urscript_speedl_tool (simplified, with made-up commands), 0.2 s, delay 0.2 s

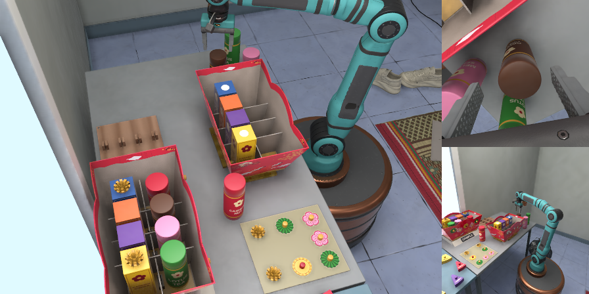R -5 983 1274, 0 100 -1, -100 0 8, 79. Base. Camera 1188, 0 77 64, 100 -1 0

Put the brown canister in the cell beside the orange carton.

speedl(in_tool([-0.001, 0.001, 0.003, 0.00, 0.00, 0.00]), a=5)
rq_move(73)
set_base([0.000, 0.000, 0.00])
